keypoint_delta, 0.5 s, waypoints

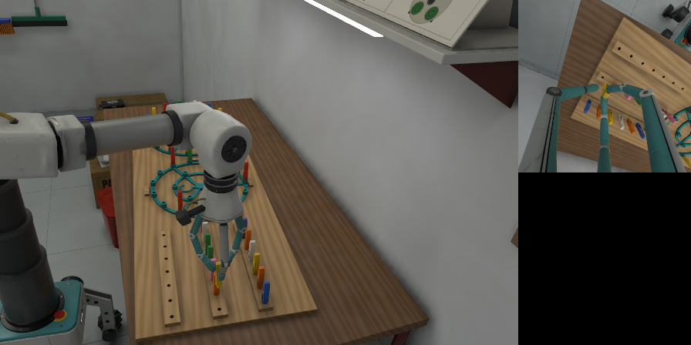R -37 627 614, 0 100 0, -24 0 97, 16, tips 0 -20 200, 11 5 199, -11 5 199. Base. Camera 769, 4 54 84, 100 -7 0

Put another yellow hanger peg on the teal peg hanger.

R419471684495500515502500485i494499498m506500499 B500500500
